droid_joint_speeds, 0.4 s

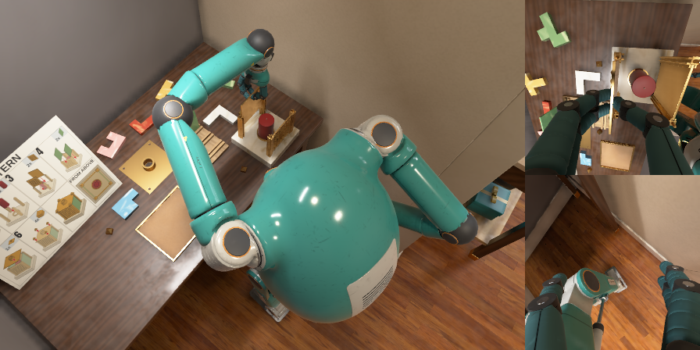R joints -52 12 -14 124 -4 -26 134, 36 -259 577, 40 -1 -91, -54 -81 -23, 126, tips 0 -75 146, 12 74 147, -12 74 147. L joints 131 18 -77 80 -78 90 -79, 419 -150 1003, 11 2 -99, -98 -19 -11, 0, tips 0 7 145, 12 -7 146, -12 -8 146. Torso joints 419. Base. Camera -144 363 2012, 30 -31 -90, -68 -74 3

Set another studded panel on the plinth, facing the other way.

[0.00, 0.00, 0.00, 0.00, 0.00, 0.00, 0.00, 0.00, 0.000, 0.000, 0.000, 0.000, 0.000, 0.000, 0.000, 0.000, 0.000, -0.16, -0.04, -0.12, 0.10, -0.15, -0.16, 0.08, 1.00, 0.000, 0.000, 0.000, 0.000, 0.000, 0.000, 0.000, 0.000, 0.000, 0.000, 0.000, 0.000, 0.000]
